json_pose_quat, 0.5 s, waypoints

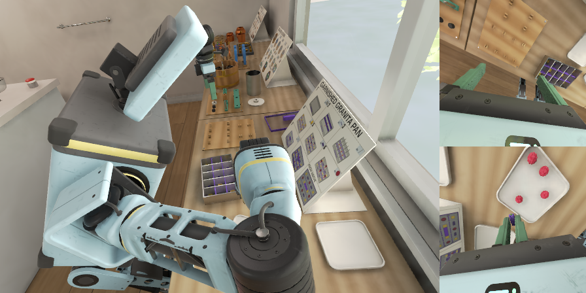R 403 -184 83, 1 0 -100, -98 -22 -1, 11. L 391 302 257, 1 0 -100, 0 -100 0, 110. Base. Camera 254 -605 659, 12 79 -60, 96 -24 -13
{"right": {"position": [0.403, -0.184, 0.083], "rotation": [0.004, -0.780, 0.626, -0.002], "gripper": 0.011}, "left": {"position": [0.391, 0.302, 0.257], "rotation": [0.001, -1.000, 0.000, -0.004], "gripper": 0.110}, "base": [0.000, 0.000, 0.000]}

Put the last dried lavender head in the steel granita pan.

{"right": {"position": [0.383, -0.144, 0.084], "rotation": [0.004, -0.952, 0.307, -0.002], "gripper": 0.010}, "left": {"position": [0.391, 0.301, 0.257]}}
